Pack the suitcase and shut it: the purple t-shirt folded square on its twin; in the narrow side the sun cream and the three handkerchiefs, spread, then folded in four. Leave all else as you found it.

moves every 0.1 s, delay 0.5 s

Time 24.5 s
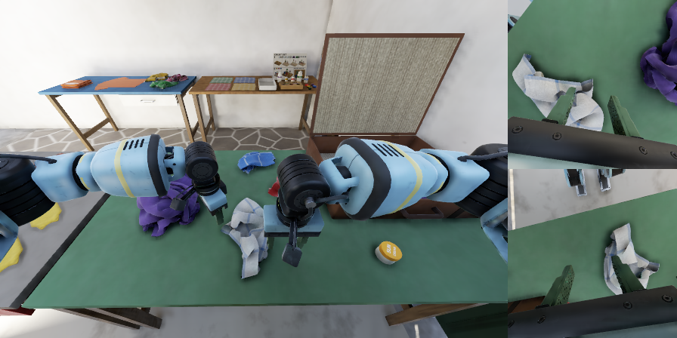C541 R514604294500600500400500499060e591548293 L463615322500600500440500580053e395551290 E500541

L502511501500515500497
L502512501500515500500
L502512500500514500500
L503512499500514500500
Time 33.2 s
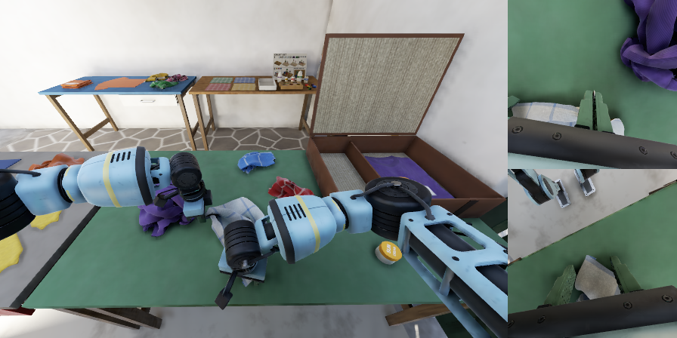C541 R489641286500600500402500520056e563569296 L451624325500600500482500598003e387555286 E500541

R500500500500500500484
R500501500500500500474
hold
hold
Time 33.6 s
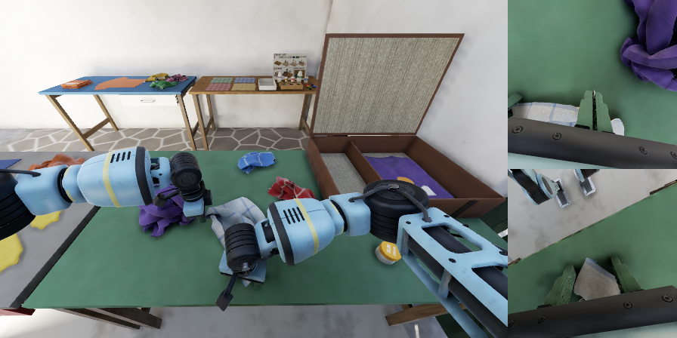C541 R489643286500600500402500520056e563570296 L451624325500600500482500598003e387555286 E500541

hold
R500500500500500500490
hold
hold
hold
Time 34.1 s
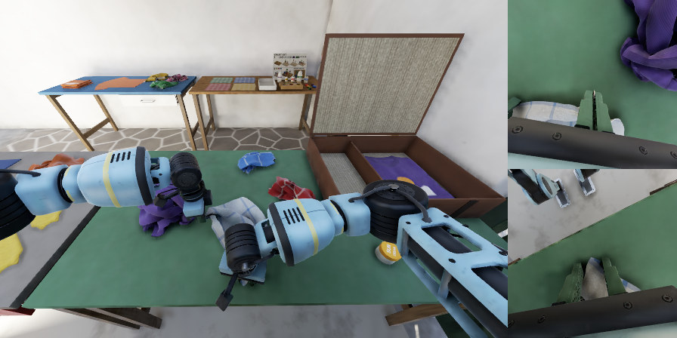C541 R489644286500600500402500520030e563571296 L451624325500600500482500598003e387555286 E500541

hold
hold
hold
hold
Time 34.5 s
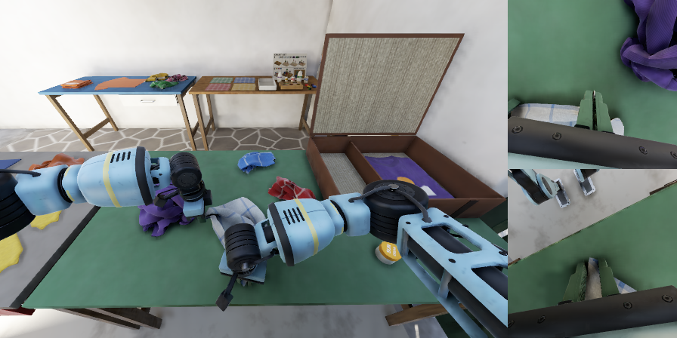C541 R489644286500600500402500520020e563571296 L451624325500600500482500598003e387555286 E500541

hold
hold
hold
hold
hold
hold
hold
hold
hold
hold
hold
hold
hold
hold
hold
hold
hold
hold
hold
hold
hold
hold
hold
hold
hold
hold
hold
hold
hold
hold
hold
hold
hold
hold
hold
hold
hold
hold
hold
hold
hold
hold
R500500500500500500490
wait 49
R500500500500500500495
R500500500500500500495
hold
hold
hold
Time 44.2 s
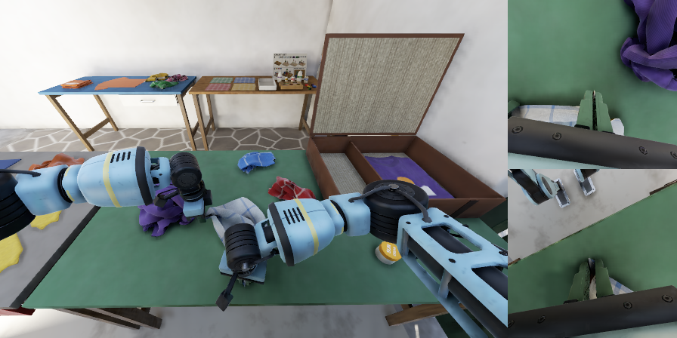C541 R489644286500600500402500520010e563571296 L451624325500600500482500598003e387555286 E500541

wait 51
R502488503500494500500 L500494498500496500500
R504475507500489500500 L501488496500493500500
R505465511500487500500 L502483495500492500500
R506460512500487500500 L502481493499493500500
R507458514500487500500 L502478494499493500500e497487499
R507459514500487500500 L502478495500492500500e499486500
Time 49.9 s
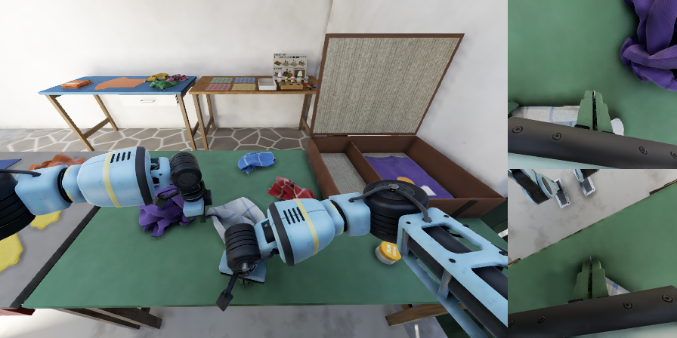C541 R489643286500600500402500520002e563570296 L451624325500600500482500598003e387555286 E500541

R508461515500486500500 L502476496500492500500
R509462516500485500500 L502474497500493500500
R510462517500485500500 L502472497500494501500
R511461518500485500500e512474498 L503470498500494501500
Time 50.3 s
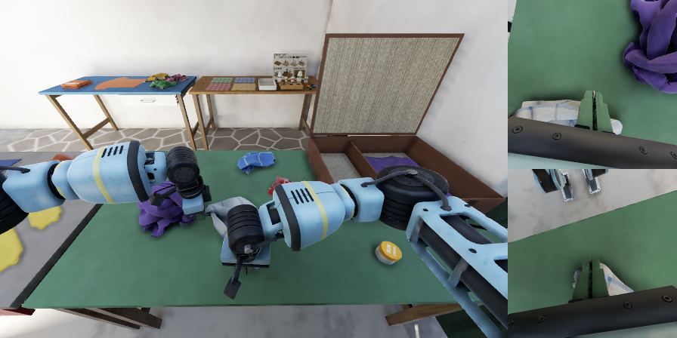C541 R491629290500600500400500502002e566561298 L452617322500600500472500596003e386552285 E500541

R512461519500486500500 L503469498499494500500
R512460520500486500500 L503467498499493500500
R513462520500485500500 L503467498500493500500
R513462520500485500500 L503467499500494500500e502481499
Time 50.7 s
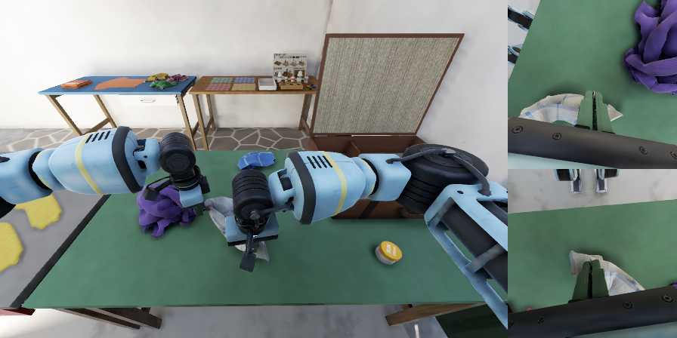C541 R494612297500600500402500481002e571550299 L453607320500600500461500592003e385546285 E500541

R512465519500485500500 L503469499500494500500
R511467518501485500500 L502470499500493500500
R511472516501486500500 L502473499500493500500
R510474515500486500500 L502475499500493500500
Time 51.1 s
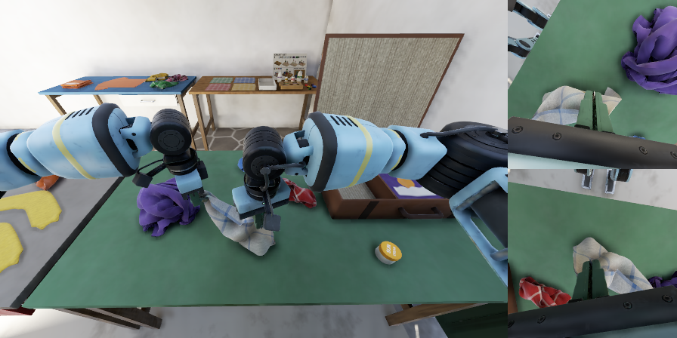C541 R499595305500600500408500460002e576540297 L454593319500600500452500588003e386540285 E500541

R508480512500485500500 L502480500500494500500
R506485509500486500500 L501484500500494500500
R503492505500492500500 L501491500
R501497502501497500500
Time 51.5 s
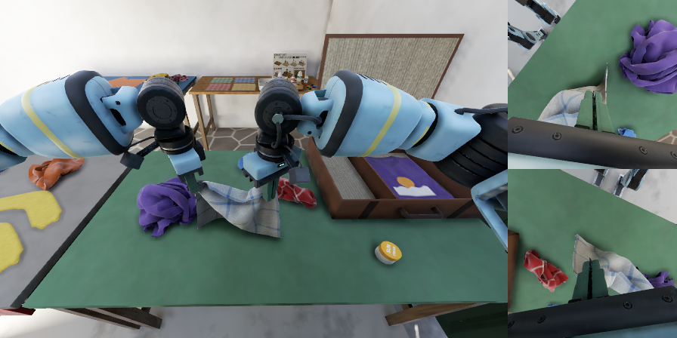C541 R505579313500600500420500440002e579533296 L455579319500600500444500583003e387533285 E500541

hold
hold
hold
hold
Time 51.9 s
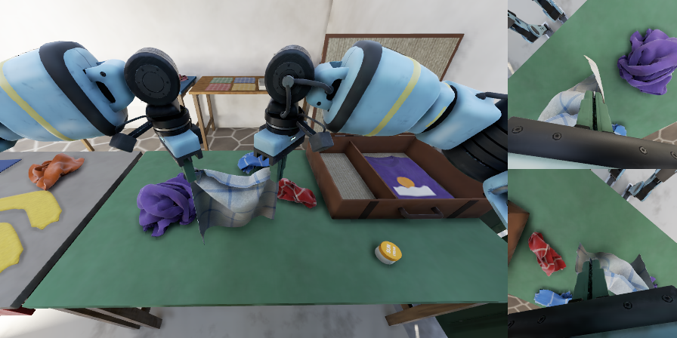C541 R508570318500600500433500426002e580530295 L456570319500600500437500578003e389529285 E500541

hold
hold
hold
hold
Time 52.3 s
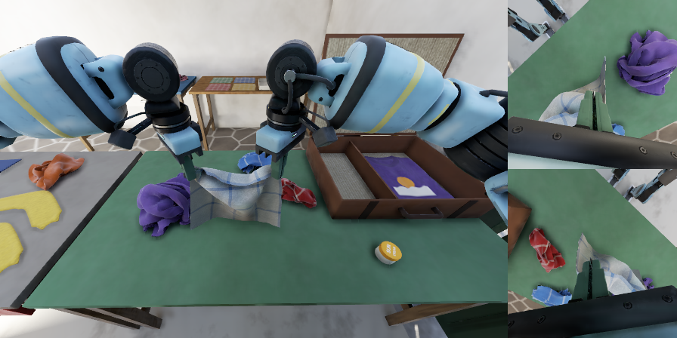C541 R509569319500600500437500423002e580530295 L456569319500600500435500576003e389528285 E500541

hold
hold
hold
hold
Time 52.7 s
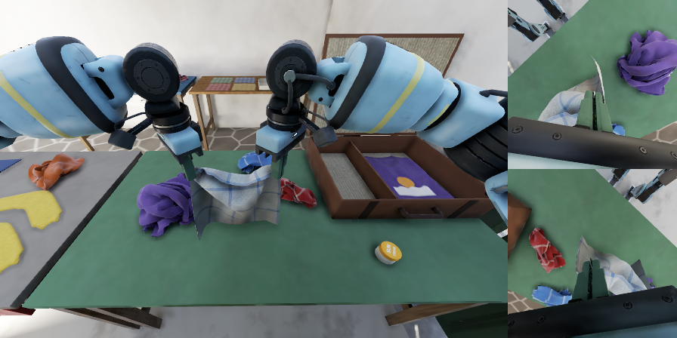C541 R509569319500600500437500423002e580530295 L456569319500600500435500576003e389528285 E500541

hold
hold
hold
hold
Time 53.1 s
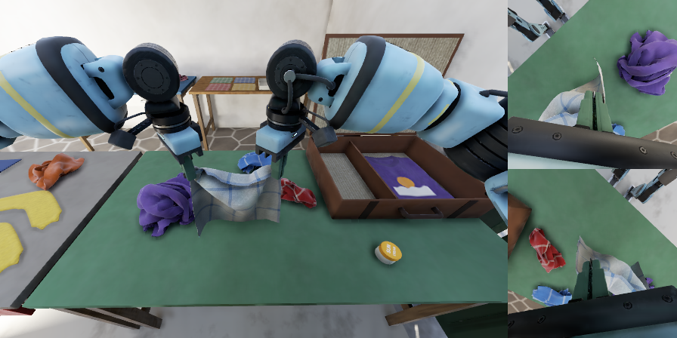C541 R509569319500600500437500423002e580530295 L456569319500600500435500576003e389528285 E500541

hold
hold
hold
hold
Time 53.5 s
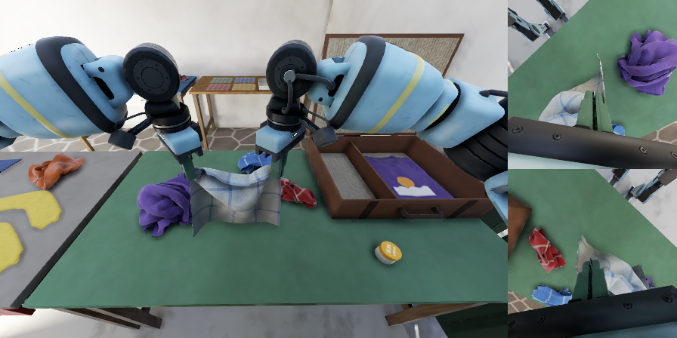C541 R509569319500600500437500423002e580530295 L456569319500600500435500576003e389528285 E500541

hold
hold
hold
hold
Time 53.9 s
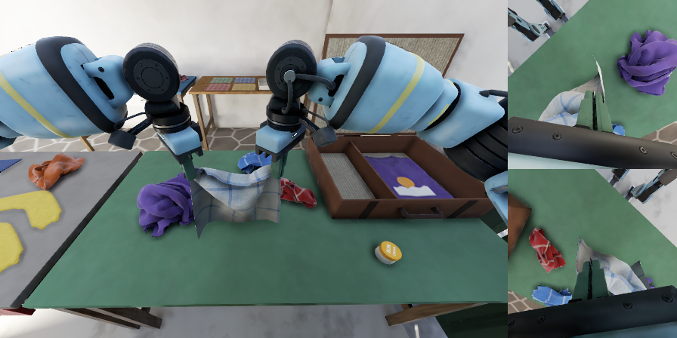C541 R509569319500600500437500423002e580530295 L456569319500600500435500576003e389528285 E500541

hold
hold
hold
hold
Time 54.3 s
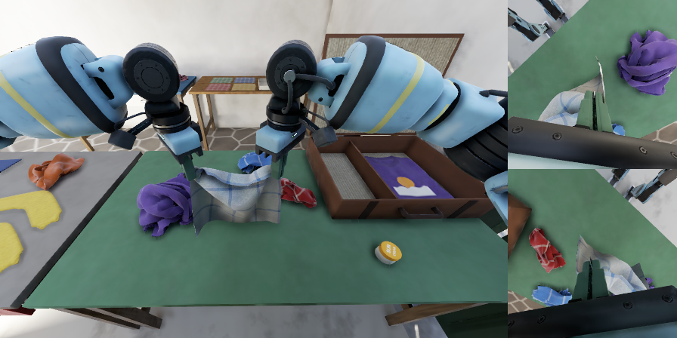C541 R509569319500600500437500423002e580530295 L456569319500600500435500576003e389528285 E500541

hold
hold
R500500513500505500500 L499500513500497500500
R501500527500510500500 L498500527500494500500
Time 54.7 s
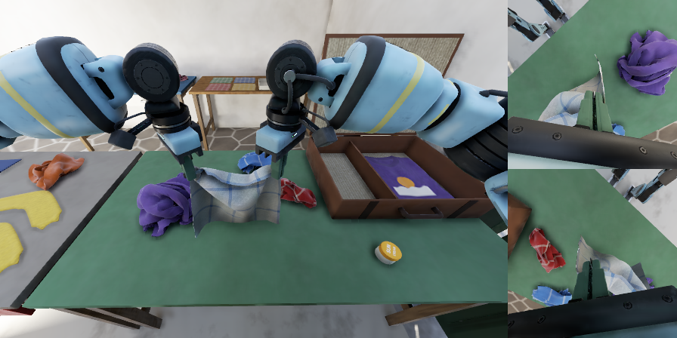C541 R509569319500600500437500423002e580530295 L456569319500600500435500576003e389528285 E500541

R502501536499511500500 L498501536500493500500e515497508
R502501539500511500500 L498501539500493500500
R502500539500512500500 L498500539500493500500
R501500537500512500500 L498500536501493501500
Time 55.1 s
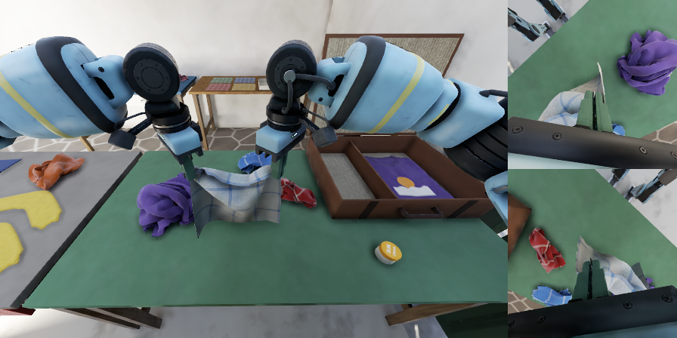C541 R509569319500600500437500423002e580530295 L456569319500600500435500576003e389528285 E500541

R501500534501511500500 L498501533501493501500
R501500529501511500500 L498501530501493500500
R501500522501512500500 L499500522500493500500
R501501513501511500500 L499501512501493500500
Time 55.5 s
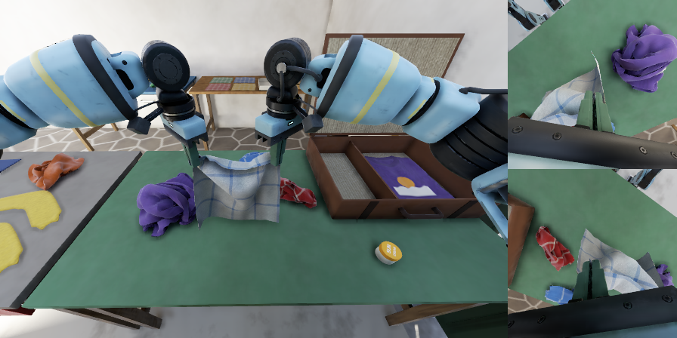C541 R509569333500600500425500434002e575530296 L455569332500600499428501570003e395528288 E500541

R500509501 L500509501
R500518491500502500500e511506500 L500518491e490506498
R501527484 L500527484e484509496
R500532480 L500532479
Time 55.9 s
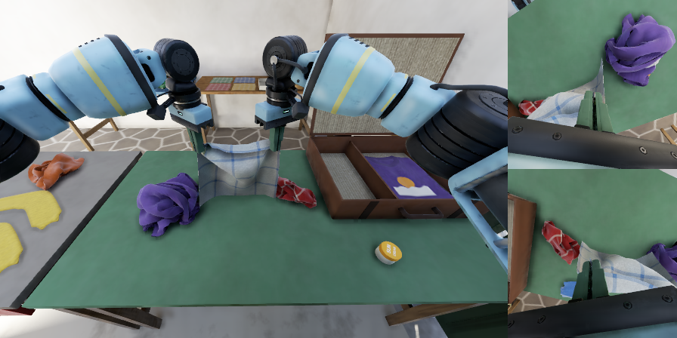C541 R510569348500600499415500448002e566530298 L454569347500600499421500562003e403529292 E500541

R500533478500498500500 L500532477499501500500
R500528478500496500500 L500528478499502500500
R501528477500495500500 L500528477500502499500
R500529476500495500500 L499528476500502500500
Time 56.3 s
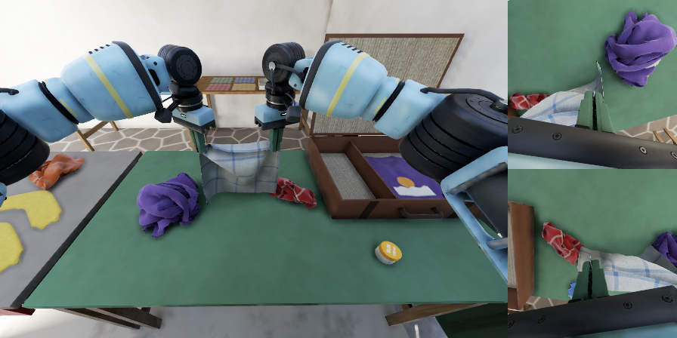C541 R510573349500600500410500457002e566531298 L454573349500600500418499557003e403530293 E500541

R500528475500495500500 L499527475500503500500
R500528473500495500500 L500528474e488510494
R501528473500495500500 L500528473500502500500e489509494
R501528473499495500500 L500528472500503500500e490511494
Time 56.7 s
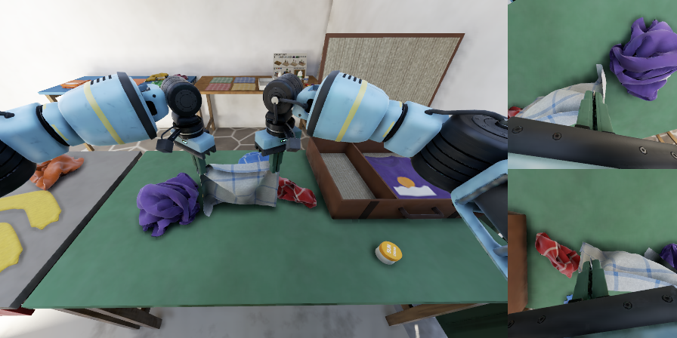C541 R510586340500600500411500454002e575538298 L454586339500600500419500558003e396536290 E500541

R500528472499495500500 L500528472e490513494
R500527472500495500500 L500527472499502500500e490513494
R500527472500494500500 L500527472499503500500e492513495
R501526473500495500500 L500526473500503500500e493512495
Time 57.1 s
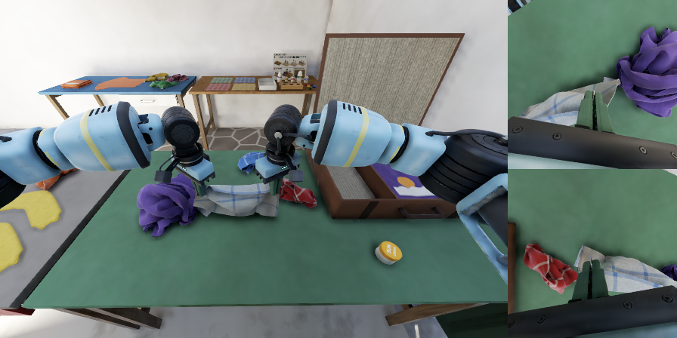C541 R510599329500600501415500448002e581544296 L454599329500600500421500561003e390542288 E500541

R501526473499495500500 L500525473500502500500e494512495
R500524474499495500500 L501523473500502499500
R500523474500495500500 L500523474499503499500
R500522475500495500500 L500523475499503500500
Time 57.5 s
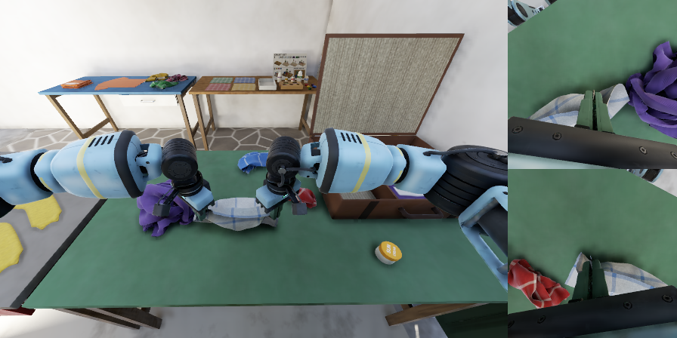C541 R511612317500600500419500441002e585551295 L454612316500600500423500564003e385547285 E500541

R500520477500495500500 L500520477500502500500
R500520478500495500500 L500519478500502500500
R500519479 L500518479
R500518479 L500518479
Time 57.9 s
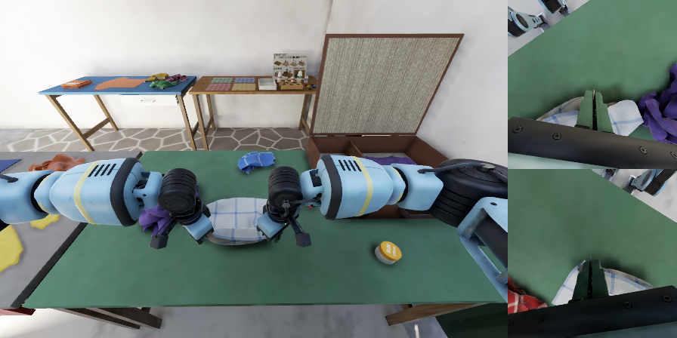C541 R511623305500600500424500435002e586557294 L454623305500600500426500567003e383553283 E500541

R500517480 L500517480e500509498
R500516481 L500516481
R500513484 L501513484
R500509488e498504500 L500509488
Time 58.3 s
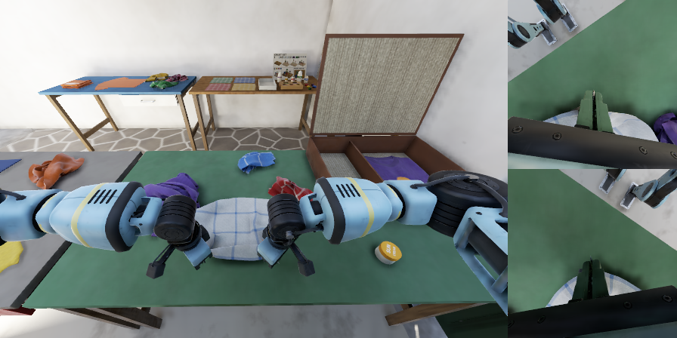C541 R511632295500600500429500429002e586562293 L454632294500600500428500570003e381558281 E500541

R500505494 L500505493
hold
R501500500
hold
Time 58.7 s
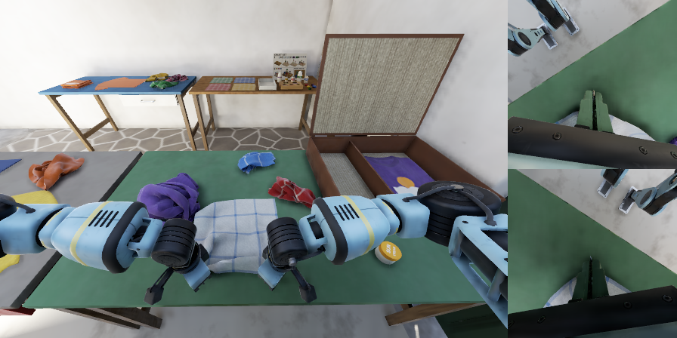C541 R511639287500600500430500429002e586568292 L454639287500600500429500570003e381563280 E500541

hold
R501490507500502500500 L497490507
R503480514500503500500 L494480514500499500500
R505471520500504500500 L491471520500498500500
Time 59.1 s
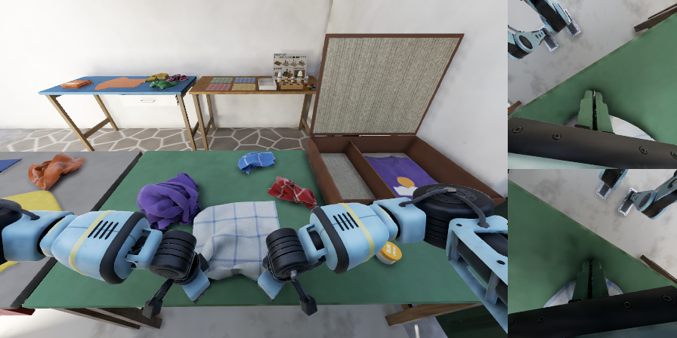C541 R511642283500600500430500429002e585569292 L454642282500600500429500570003e381565280 E500541

R506466523500504500500 L490467524
R505461527500504500500 L490462527500498500500e492473498
R505460528500504500500 L491460529
R505460529500504500500 L492460529500498501500
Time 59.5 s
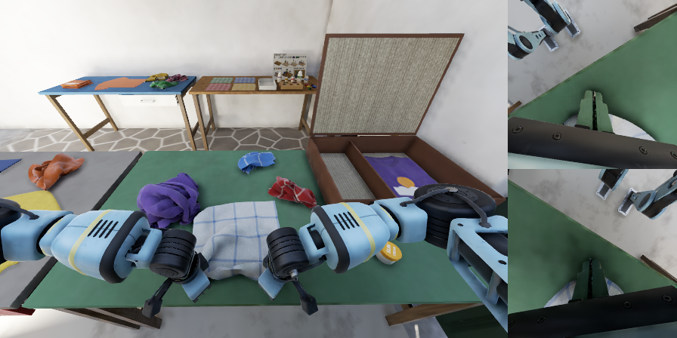C541 R511642283500600500430500429002e586568292 L454642282500600499429500570003e381564280 E500541

R504460529500504499500 L494461529
R503462528501504499500 L496462528502498501500
R503462529502504500500 L496462529503497501500
R503460530503504500500e499476500 L498460531503497500500e505479503
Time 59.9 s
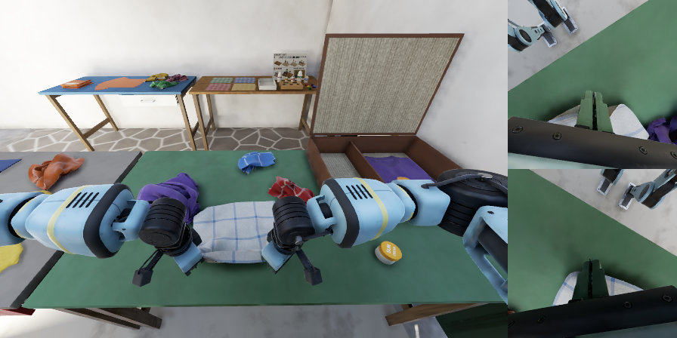C541 R513626294500600500425500434002e590559292 L450626293501600500427501568003e377554278 E500541

R503458532504504500500e497474500 L498458533503497500500
R503457533504504500500 L497458534504498501500
R503458534503505499500 L497459534504498501500
R503458534503505499500 L497458534504497501500
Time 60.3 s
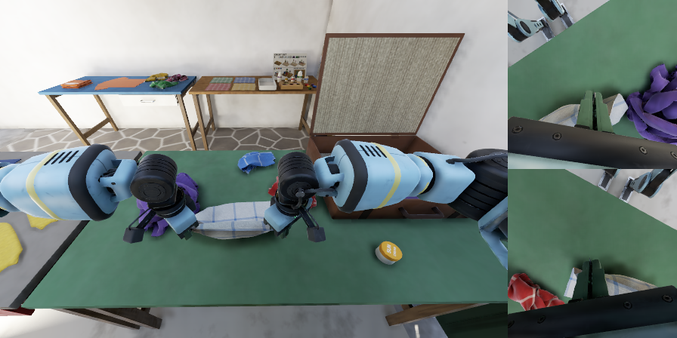C541 R515608306500600501421500439002e591549293 L448608305500600501425500566003e376545278 E500541

R503459534504505499500 L497458534503497501500
R504461533504505499500 L497461532503497501500
R504464530504505500500 L497464530504497501500e513482504
R504468527504505499500 L496468528504497501500e515482505
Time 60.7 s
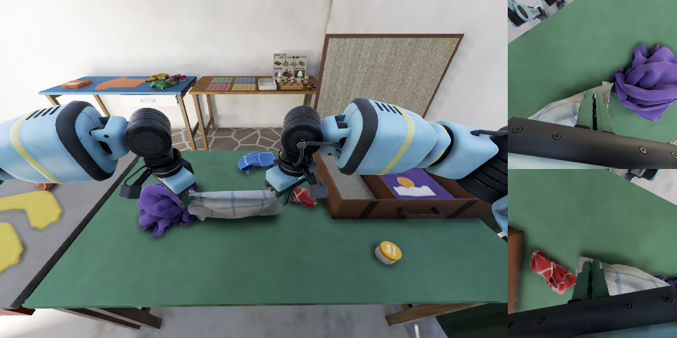C541 R515590320498600506418502443003e590539293 L447590319501600505423497564003e379537280 E500541

R503472525504505499500 L496471525504496501500e512486503
R503477521503505499500 L496478521504496501500e510491503
R504482517503505499500 L496483517503497501500e508493502
R504492510502504499500 L496492510502498501500e505494501
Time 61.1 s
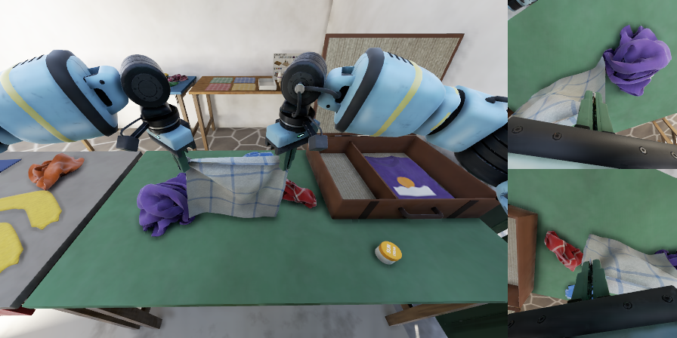C541 R516572334499599510414504449004e584530294 L447572333501600510421495561003e386530283 E500541

R504497504 L496497504e500497499
hold
R504502501501501498500
hold
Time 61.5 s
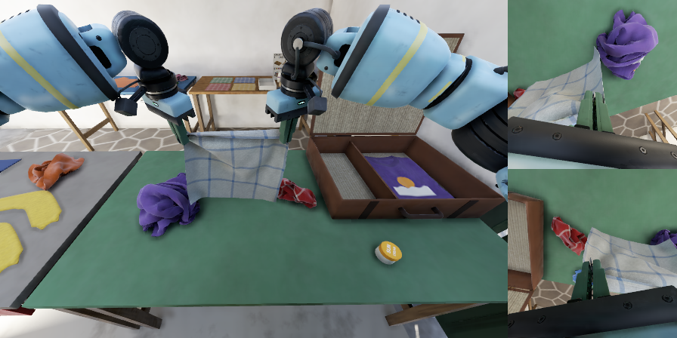C541 R516558344498599515411505454004e579524294 L447559343501599516419492558003e391523285 E500541

hold
hold
hold
L496502501
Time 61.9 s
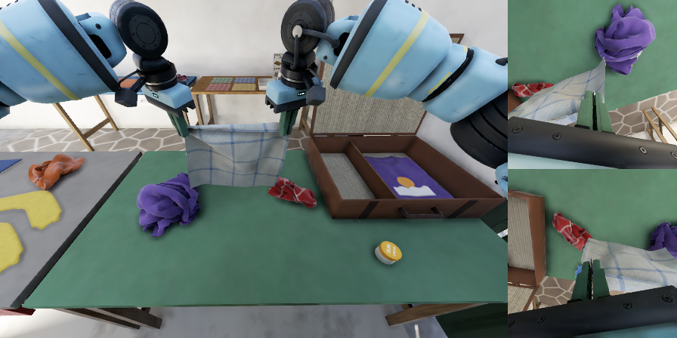C541 R516556346498599517410506456004e577523294 L447556346501599517418491557003e393522286 E500541

hold
hold
hold
hold
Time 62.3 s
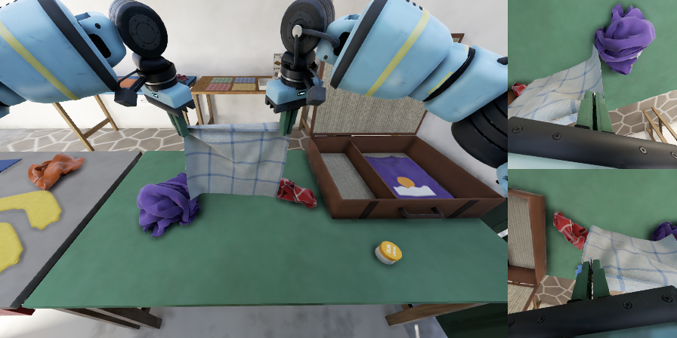C541 R516556346498598517410506456004e577523294 L447556346501598517418491557003e393522285 E500541

hold
hold
hold
hold
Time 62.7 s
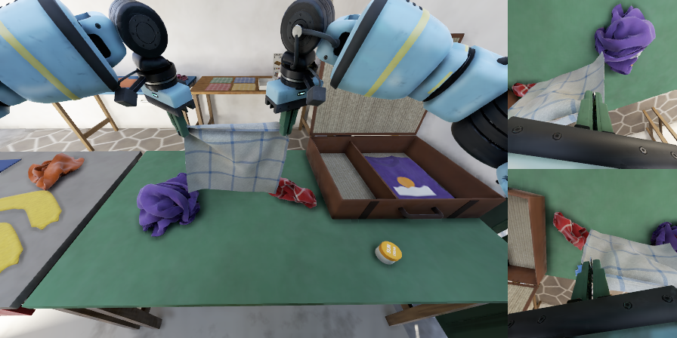C541 R516556346498598517410506456004e577523294 L447556346501598517418491557003e393522285 E500541

hold
hold
hold
hold
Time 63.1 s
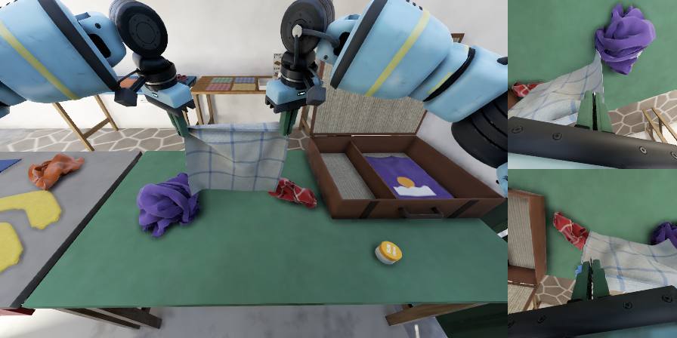C541 R516556346498598517410506456004e577523294 L447556346501598517418491557003e393522285 E500541

hold
hold
hold
hold
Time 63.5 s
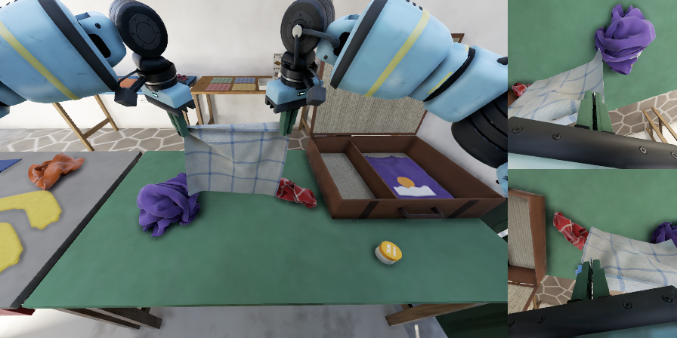C541 R516556346498598517410506456004e577523294 L447556346501598517418491557003e393522285 E500541

hold
hold
hold
hold
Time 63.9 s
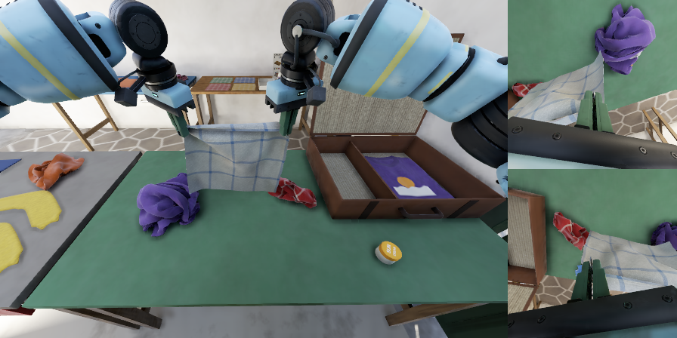C541 R516556346498598517410506456004e577523294 L447556346501598517418491557003e393522285 E500541

hold
hold
hold
R503502508501501498500 L496502507502504503500
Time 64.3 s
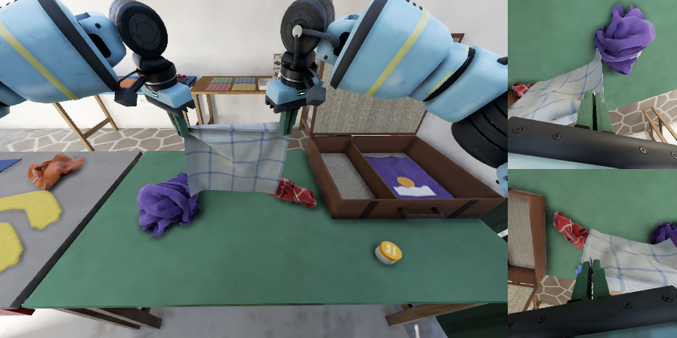C541 R516556346498598517410506456004e577523294 L447556346501598517418491557003e393522285 E500541

R502503515503500498500 L496503514503509504500
R501503518504500498500 L497504518503511504500
R500503518504499499500 L497504518504512504500
R499503517504499499500 L498503517505513505500
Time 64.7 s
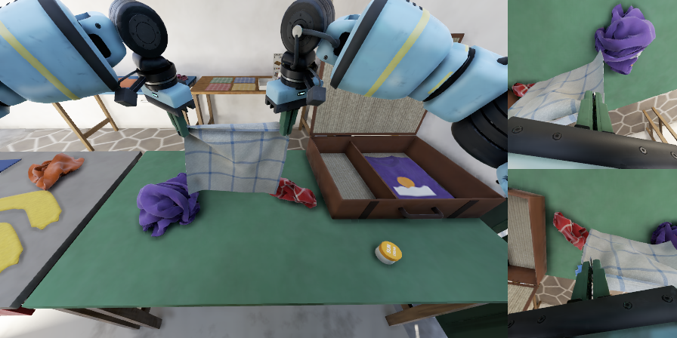C541 R516556346498598517410506456004e577523294 L447556346501598517418491557003e393522285 E500541

R499504517505499498500 L499503517505513505500
R498504516505499498500 L499504516504512504500
R498504515504499499500 L499504515504513504500
R498504513504498499500 L499504513504513504500
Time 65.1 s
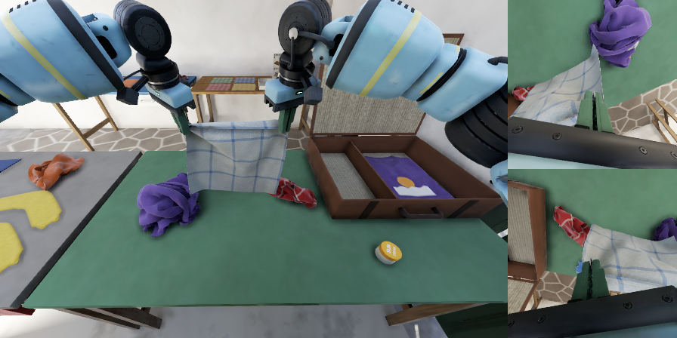C541 R515556350499598520411508456004e575523295 L447556349500598520425487564003e395522287 E500541

R498504510504498499500 L500504510504513503500
R498504506504498499500 L501504507504513503500
R498505503504498500500 L500505503503512503500
R499509496501497499500 L500509495500507502500e495500498
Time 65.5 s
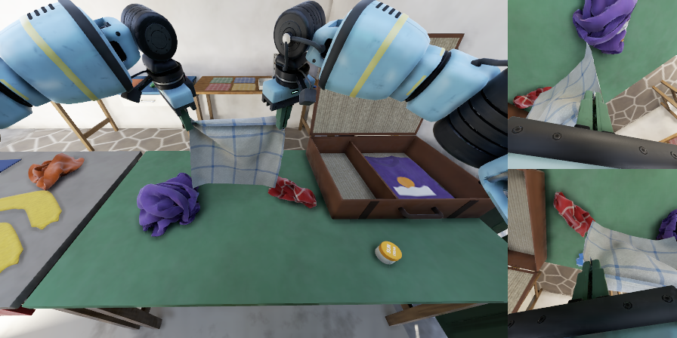C541 R514557358500596527412512454002e572523295 L446557357499596526441478578003e397523288 E500541

R500514489497496498500 L500514488497502501500
R501519481494495498500 L500518481495501500500
R501522476494495499500 L500522476494500500500
R500524475494496499500 L500524475494498500500
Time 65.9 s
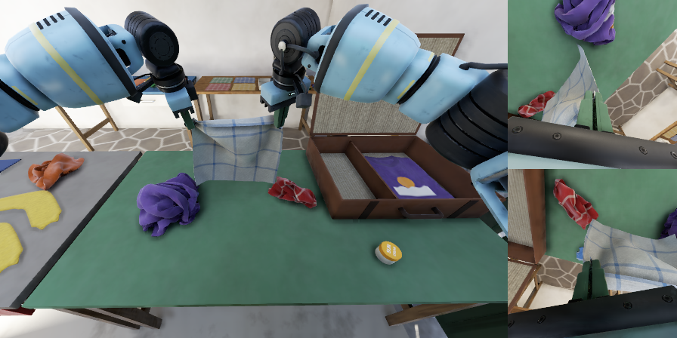C541 R513558362500595531413515452002e570524296 L446558361499595531457472585003e397525289 E500541

R500525475494497499500 L500525475493496500500
R500525474494497500500e511508499 L499525474493495500500
R501526473494498500500 L500527473494496500500
R501527472494498500500 L500527472495496499500
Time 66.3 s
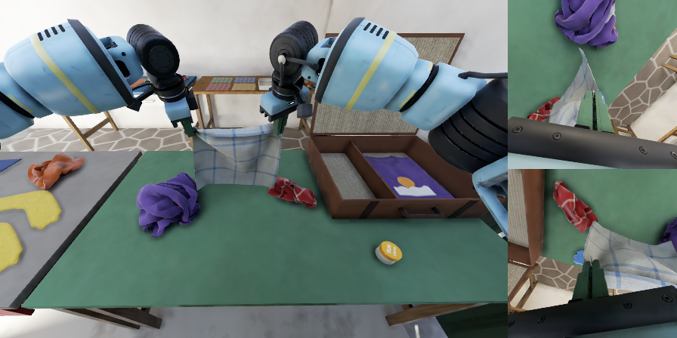C541 R513564358500596529417516447002e573527296 L446564357500596529465473590003e394526287 E500541

R500530471494498500500 L500529471494495499500
R500530471494497500500 L500529470494495500500e490510495
R500530470494497500500 L500530470494495500500e492509496
R500529470494498500500 L500530470494496500500
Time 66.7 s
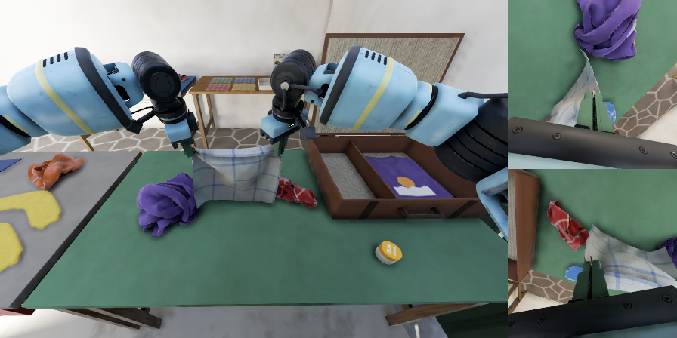C541 R513575347500598521420512441002e579531296 L446575346499598520461481590003e389531286 E500541

R501530469494498500500 L500531469493496500500
R501530469494498500500 L500530469494495500500
R500531470494498500500 L500530469494495499500
R500530471494498500500 L500529470494496499500
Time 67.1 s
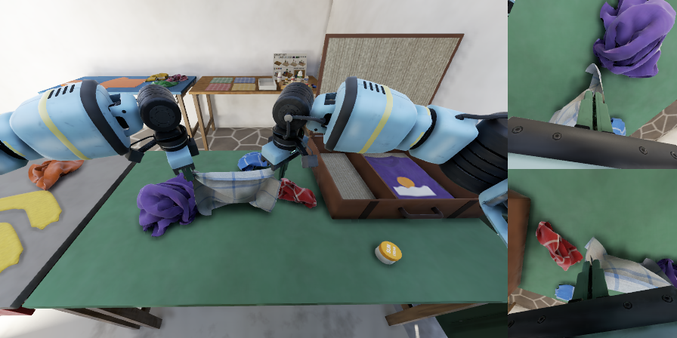C541 R513586336499599513422508438002e584537295 L447586335499599513455488589003e385536284 E500541

R500529471494497499500 L500528471494496500500e495511496
R500528472494497499500 L500528472494495500500
R500527473494498500500 L500527473494495500500
R500526474494498500500 L499526474494496500500
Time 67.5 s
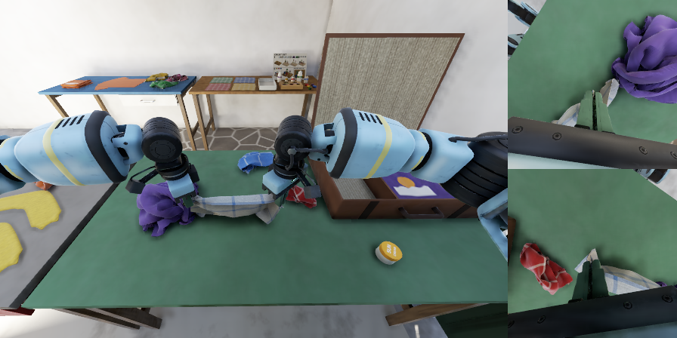C541 R514601320499600504424501435002e588544294 L447601320498600503448496586003e381542282 E500541

R500523475494498500500 L500524475494496499500
R500522477494498500500 L500522477494495499500
R501521479494498500500e500511499 L500521479494495500500
R500520480494498500500 L500519481495496500500e500509499
